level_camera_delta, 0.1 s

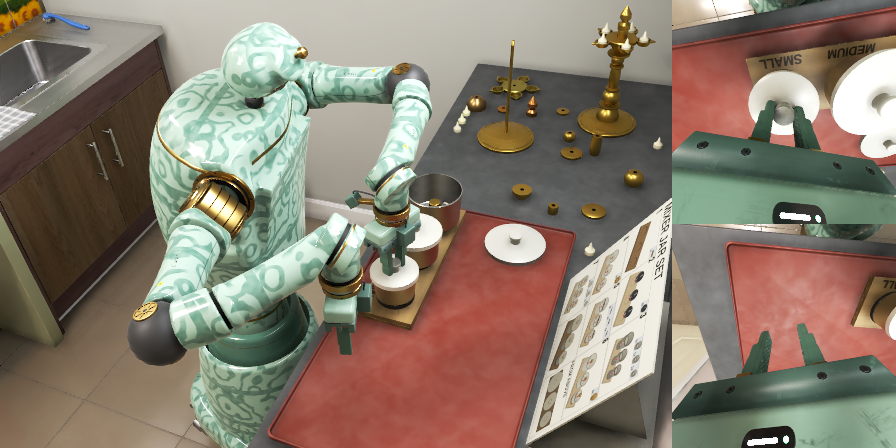R -60 885 776, -1 100 0, 12 0 99, 37. L 31 944 1010, -1 100 0, 72 1 70, 26. Base. Camera 1061, -6 63 77, 100 9 0

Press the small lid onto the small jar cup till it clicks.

R500500500 L500509500500500500474
